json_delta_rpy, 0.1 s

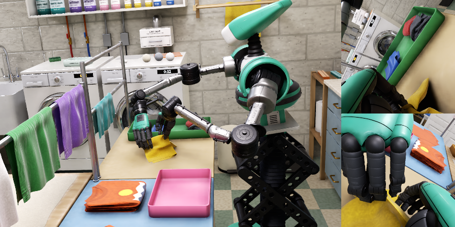R 525 121 51, -21 4 -98, 4 100 4, 52, tips 15 13 124, 21 80 125, 4 80 126, -12 80 122, -27 83 109. L 456 124 88, 34 -17 -92, 9 98 -15, 0, tips 16 -34 126, 23 -49 125, 4 -49 126, -13 -47 122, -28 -49 109. Base. Camera 330 1751 675, 6 -96 -29, -100 -4 -8

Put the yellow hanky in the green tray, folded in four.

{"right": {"position": {"x": -0.2, "y": 0.2, "z": -1.1}}}
